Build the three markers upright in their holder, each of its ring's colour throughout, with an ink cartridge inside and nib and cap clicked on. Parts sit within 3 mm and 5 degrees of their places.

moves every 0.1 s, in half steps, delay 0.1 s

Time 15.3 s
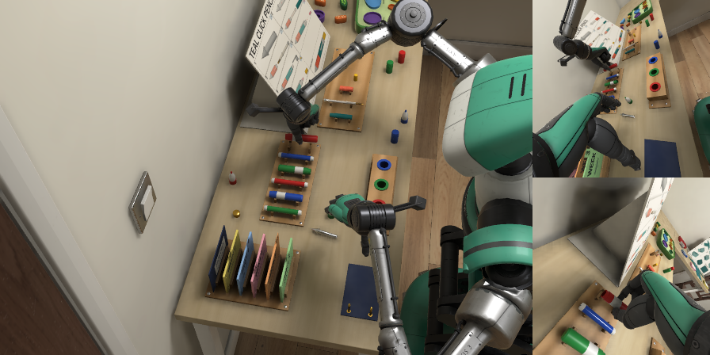C551 R501807527510599489507510599004t515534624i515562625m507545563r490542556l478541551e564733546 L528790441499600499532500405096t515512623i521394624m504394625r487393622l472396602e548768339

R527486478472472512500
R525488478472472512500
R525488478472472512500
R525490476473472514500
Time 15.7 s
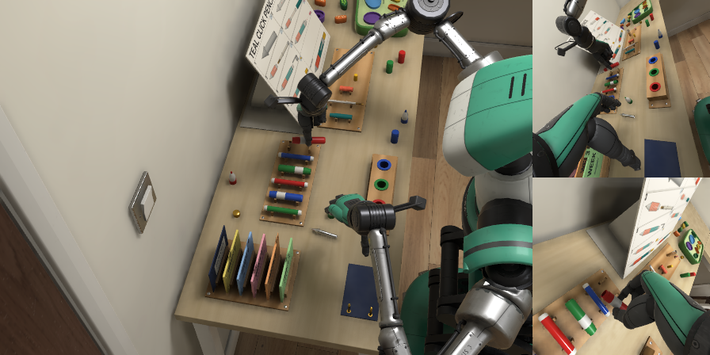C551 R506805521505596472486529595004t515534624i515562625m507545562r490543556l478542550e575732556 L528790441499600499532500405096t515512623i521394624m504394625r487393622l472396602e548768339

R525490476473472514500
R525490476473472514500
R525492476472472512500
R525494476472470512500
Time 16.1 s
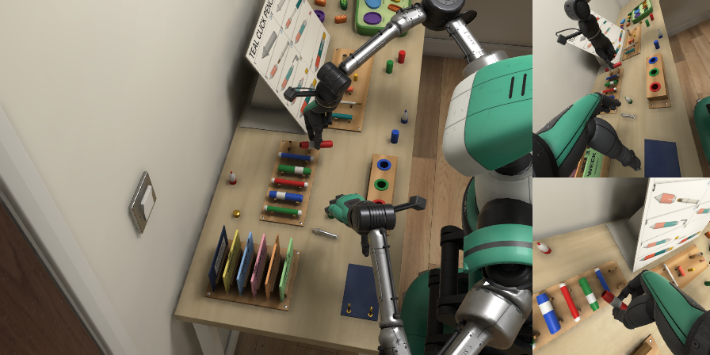C551 R511803516504589455465543583004t515534624i515562625m507545562r490543556l478542550e586737565 L528790441499600499532500405096t515512623i521394624m504394625r487393622l472396602e548768339

R525494476472470512500
R526494476472472512500
R526494476473472514500
R525496476473472514500
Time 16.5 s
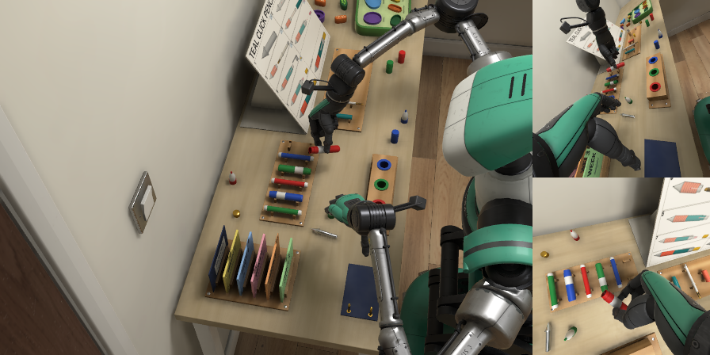C551 R516801510507579440446554564004t515534624i515562625m507545562r490543556l478542550e596744571 L528790441499600499532500405096t515512623i521394624m504394625r487393622l472396602e548768339

R525496476472472512500
R522496475472472512500
R524498475472472512500
R524496475473472514500
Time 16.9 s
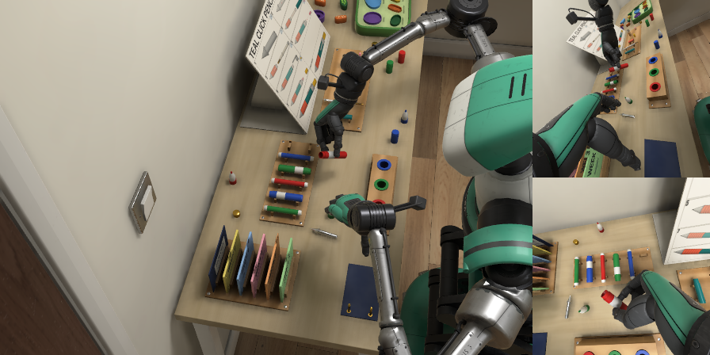C551 R521800505514568428430558541004t515534624i515562625m507545562r490543556l478542550e604750574 L528790441499600499532500405096t515512623i521394624m504394625r487393622l472396602e548768339

R524496475473472514500
R524498475473472514500
R523500473472470512500
R522498473473470514500
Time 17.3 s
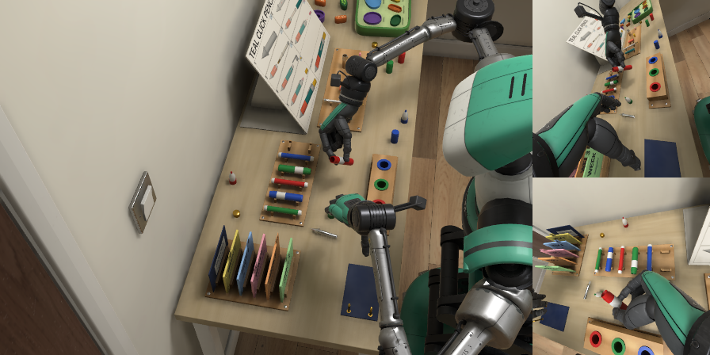C551 R526799499523555420419557515004t515534624i515562625m507545562r490543556l478542550e609755576 L528790441499600499532500405096t515512623i521394624m504394625r487393622l472396602e548768339

R522498473473472514500
R523498473475472513500
R523500473474472511500
R523500473472472512500
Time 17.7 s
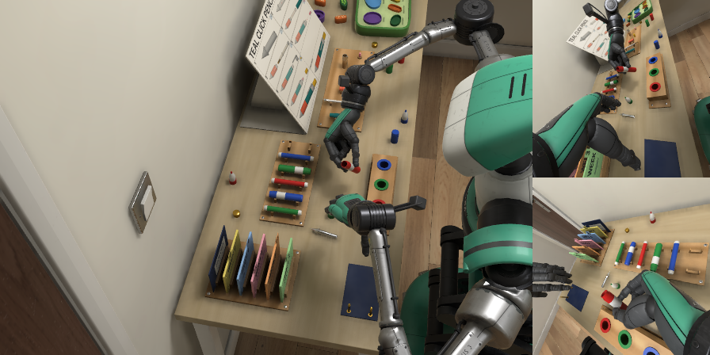C551 R531798493536542417414549488004t515534624i515562625m507545562r490543556l478542550e611758576 L528790441499600499532500405096t515512623i521394624m504394625r487393622l472396602e548768339

R523500471473470514500e481500499
R523498471473470514500e474500497
R521498471473472514500
R523500471472472512500
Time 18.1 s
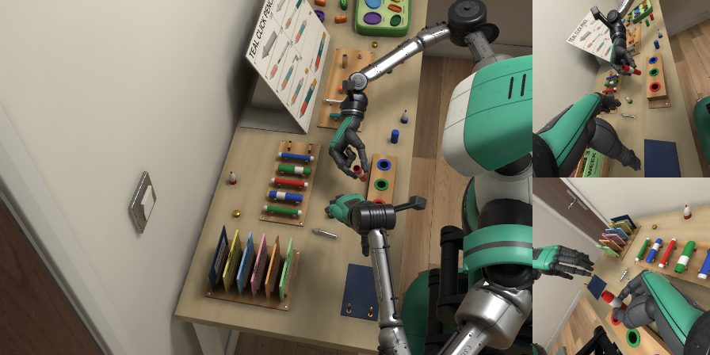C551 R536798487549530418415537462004t515534624i515562625m507545562r490543556l478542550e607759576 L528790441499600499532499405096t515512623i521394624m504394625r487393622l472396602e548768339

R523500471473472514500e469526494
R524500468473470514500e467536493
R524500468473472514500e466542491
R523502471474472511500e468548490
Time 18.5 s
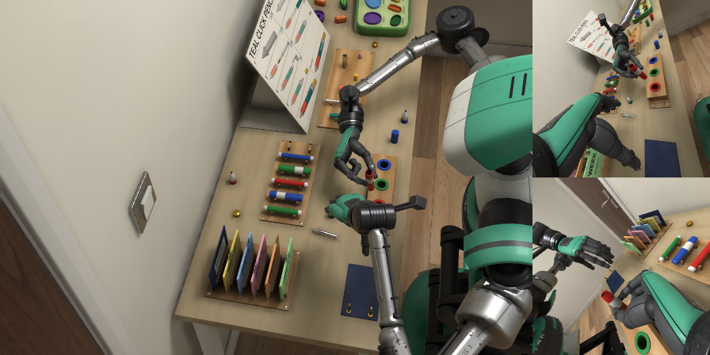C551 R541797482563520425422520440004t515534624i515562625m507545562r490543556l478542550e601764575 L528790441499600499532500405096t515512623i521394624m504394625r487393622l472396602e548768339

R520506474476476511500e471552487
R517510479479480508500e475548486
R514514484485484506500e480536487
R509514489491490505500e487526491
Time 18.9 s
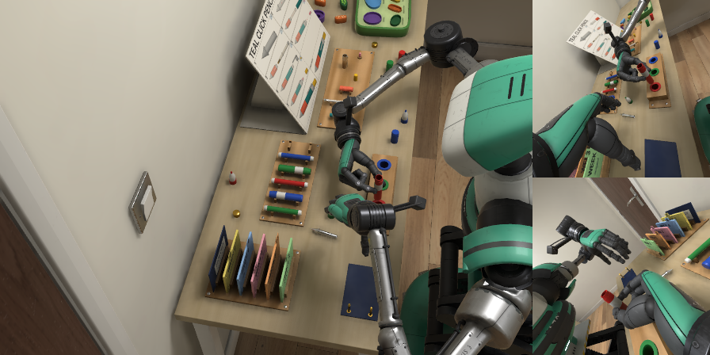C551 R545799477573513433432504427004t515534624i515562625m507545562r490543556l478542550e595773572 L528790441499600499532500405096t515512623i521394624m504394625r487393622l472396602e548768339

R505512495e494518493
R501510498
R500504500500500500500
hold
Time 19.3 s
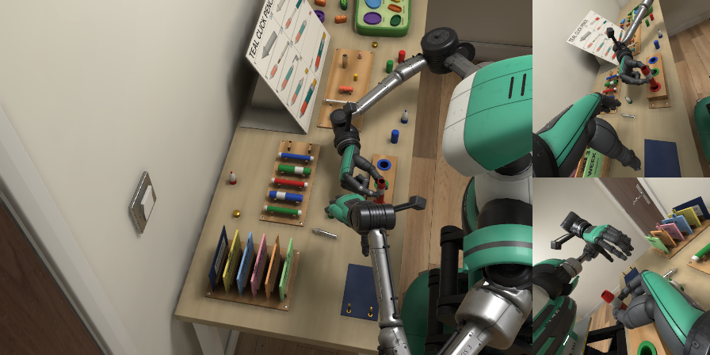C551 R546801476575513435434501425004t515534624i515562625m507545562r490543556l478542550e593777571 L528790441499600499532500405096t515512623i521394624m504394625r487393622l472396602e548768339

R500500500
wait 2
R500504500501500502500
R500508500502500506500
R500512500e501512498
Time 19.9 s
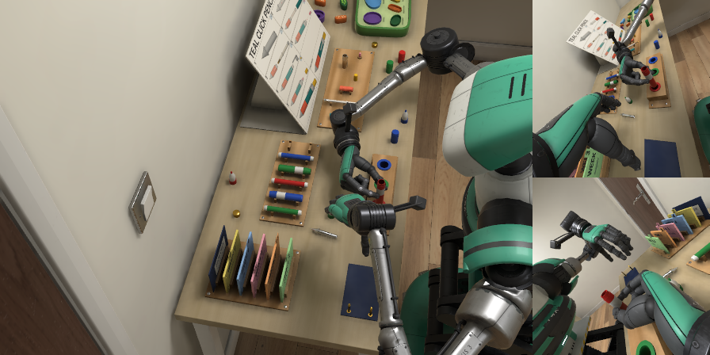C551 R546802476575513435434501425004t515534624i515562625m507545562r490543556l478542550e593778571 L528790441499600499532500405096t515512623i521394624m504394625r487393622l472396602e548768339

R500510500
R502512499
R502510499
R502512499
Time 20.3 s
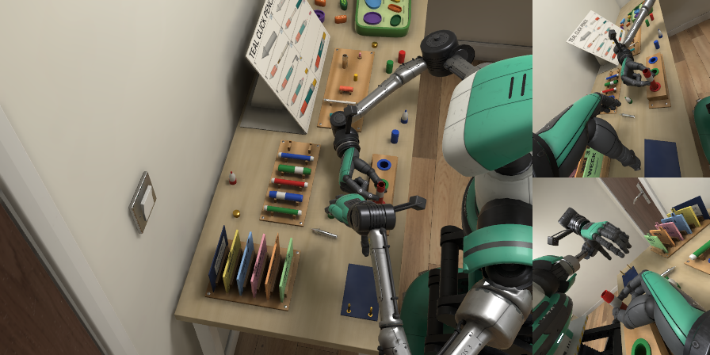C551 R546804476575515435434500425004t515534624i515562625m507545562r490543556l478542550e594779571 L528790441499600499532499405096t515512623i521394624m504394625r487393622l472396602e548768339

hold
R500502500
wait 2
Rt502514496i503483494
hold
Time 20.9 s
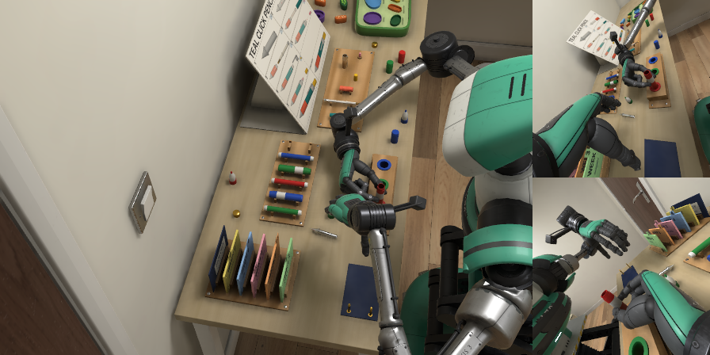C551 R546805476575515435434500425004t515534624i515562625m507545562r490543556l478542550e593780570 L528790441499600499532500405096t515512623i521394624m504394625r487393622l472396602e548768339

R500500500506500507500e504506501
R500500500510500514500
R502500499519500522500
R502500499524500526500
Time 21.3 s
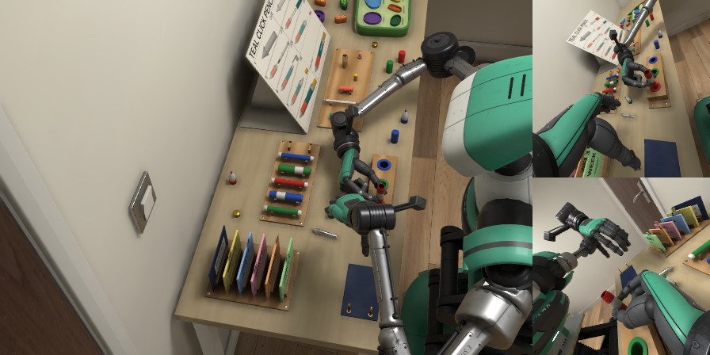C551 R546806476574520436434500424005t515533625i516561625m507545562r490543556l478542550e594781571 L528790441499600499532499405096t515512623i521394624m504394625r487393622l472396602e548768339

R504500499528500532500
R504502499528500532500t501516495
R504504499528500532500
R503506497528500532500
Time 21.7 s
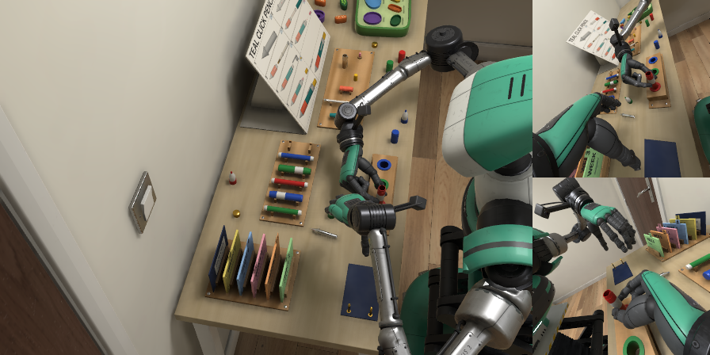C551 R546807476567545442435500424005t515533625i516561625m507545562r490543556l478542550e596776572 L528790441499600499532500405096t515512623i521394624m504394625r487393622l472396602e548768339

R503508497525500528500
R501508498519500522500
R502510499510500514500
R500508500
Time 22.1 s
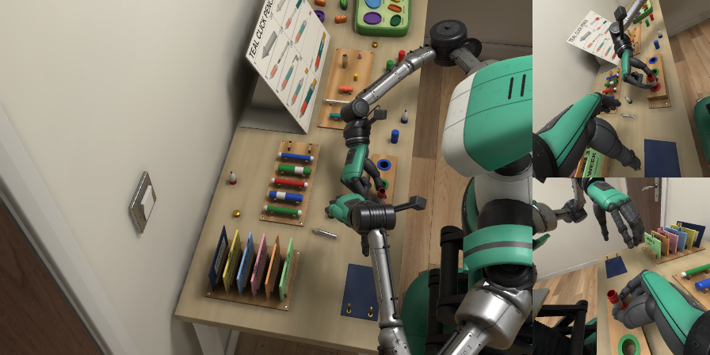C551 R547810476557566451435500424005t515533624i516561625m507545562r490543556l478542550e597773573 L528790441499600499532500405096t515512623i521394624m504394625r487393622l472396602e548768339

hold
hold
hold
Rt501508498i501492498
R500498500t501500500i500499500
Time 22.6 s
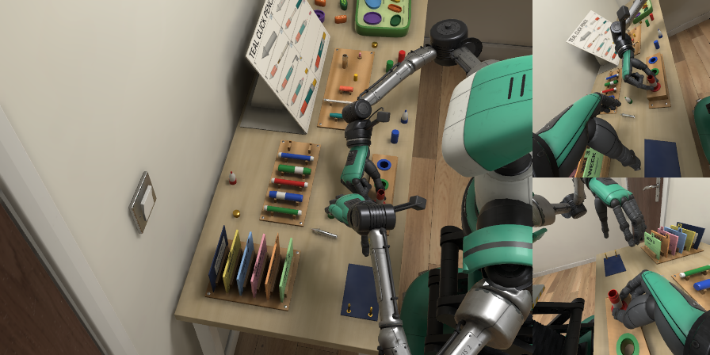C551 R546811476555569452435499424005t515533624i516561625m507545562r490543556l478542550e598773573 L528790441499600499532500405096t515512623i521394624m504394625r487393622l472396602e548768339

Rt500499500i500501500
Rt500498500i500501500
Rt500498500i500502500
Rt500498500i500503500
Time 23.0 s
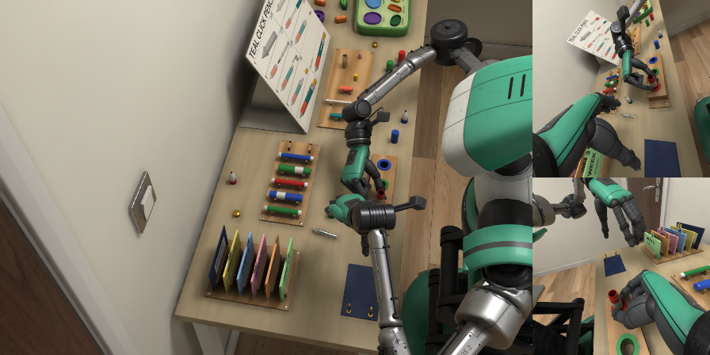C551 R546811476555569452435499424008t515531625i516563626m507545562r490543556l478542550e598773573 L528790441499600499532500405096t515512623i521394624m504394625r487393622l472396602e548768339

Rt500495500i500505500m500499504r500498504l500498503
Rl500499503
Ri499502500m500500506r500498507l501498506
Rm500500506r500500504l501499503
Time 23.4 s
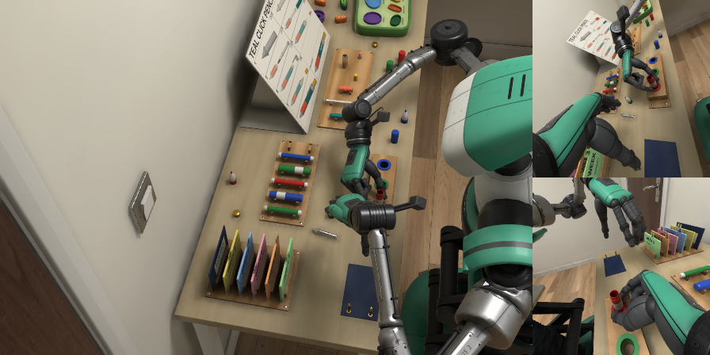C551 R546811476555569452435499424014t515527625i516567626m507544565r490542558l478541553e598773573 L528790441499600499532500405096t515512623i521394624m504394625r487393622l472396602e548768339

Rm500500507r500500504
Rr500500502l500500502
Rr500500502
R502492499t500497500i500503500r500500502
